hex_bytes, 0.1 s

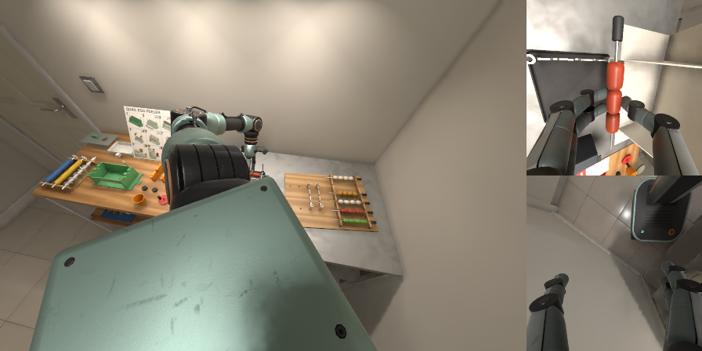R 272 684 -258, 2 99 -12, -47 12 88, 126, tips 0 -75 146, 12 74 147, -12 74 147. L -69 678 537, -8 89 -46, -16 -47 -87, 16, tips 0 17 145, 12 -17 147, -12 -17 147. Base. Head 66 52. Camera 1659, 0 79 61, 100 0 0

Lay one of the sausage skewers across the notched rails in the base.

800800800800800800000800800800800800800800800800800800800800800800FD0800800800800800800800800800800800800800800
